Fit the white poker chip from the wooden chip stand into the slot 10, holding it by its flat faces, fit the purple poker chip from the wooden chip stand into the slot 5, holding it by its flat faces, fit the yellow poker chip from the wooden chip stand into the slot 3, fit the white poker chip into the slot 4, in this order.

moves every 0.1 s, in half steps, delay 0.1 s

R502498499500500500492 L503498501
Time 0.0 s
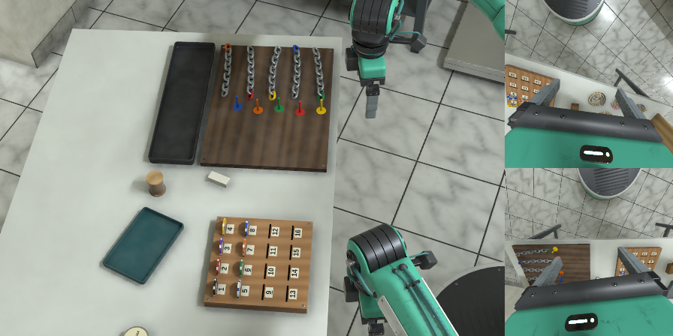C553 R543803524500600500507500400110e577761609 L535817405500600499507499400110e580776325

R493500490500506500500
R481504476500514500491
R467508459500524500500
R456510445500534500491
R447512432500540500500
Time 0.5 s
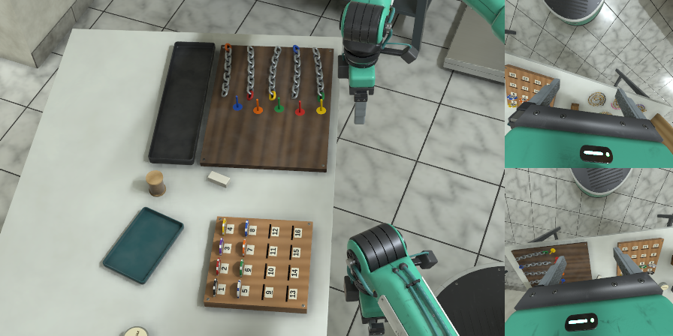C553 R536805516500600500489500401084e568759602 L535817405500600499507499400110e580776325

R441514424500542500492
R437518422498542501500e436490423
R437520422499540503492e440488420
R436518423499542503500
R434520421498542501491
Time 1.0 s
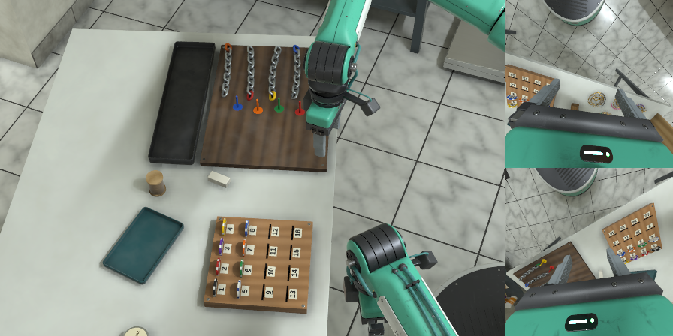C553 R518810495500600501451501413068e551757581 L535817405500600499507499400110e580776325

R436524423498540501500
R437528422500542500492
R438528423500542500500
R437530425499542503491
R438536426499542503500
